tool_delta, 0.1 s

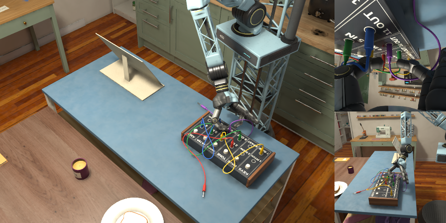R 294 1224 1124, 21 69 -69, 97 -6 23, 27, tips 0 -27 158, 30 117 163, 0 24 160, -30 118 163. Base. Camera 1325, 0 70 71, 100 0 0

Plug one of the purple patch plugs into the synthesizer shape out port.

R501499487500500500519t500488501i500507494m500508501r500506495 B500500500
